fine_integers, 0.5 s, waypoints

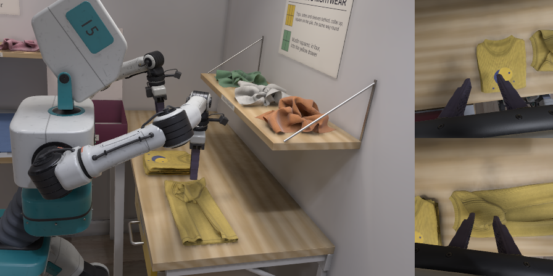R 472 29 891, 1 5 -100, -21 -98 -5, 43. L 407 327 957, 17 -1 -99, 1 -100 1, 60. Base. Camera 143 -1171 1504, 27 89 -36, 96 -26 9
47242,2889,89115,-30757,3262,-93,4265,40672,32656,95704,31223,119,2673,6042,0,0,0

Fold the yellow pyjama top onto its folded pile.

47562,8672,86057,-31410,172,68,4265,40699,32808,95658,31262,24,2658,6042,-6,1,0
